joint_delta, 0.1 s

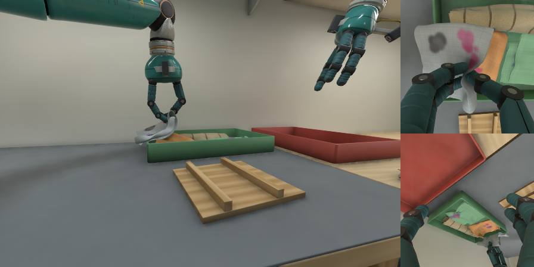R joints 91 105 -39 96 116 -90 -122, 506 -391 184, 19 28 -94, -83 56 0, 110, tips 0 -64 146, 12 62 147, -12 62 147. L joints 126 31 -67 63 -95 93 -25, 632 -26 101, 16 -6 -99, 9 -99 7, 0, tips 0 6 143, 12 -7 145, -12 -8 145. Torso joints 315. Base. Head -12 8. Camera 178 -19 117, 97 -20 -14, -21 -98 0

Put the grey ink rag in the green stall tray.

R500500500500500500500501t500500500i500500500m500500500 L503480497479496494499500t500485492i500513494m500514494 B500500500 E501500
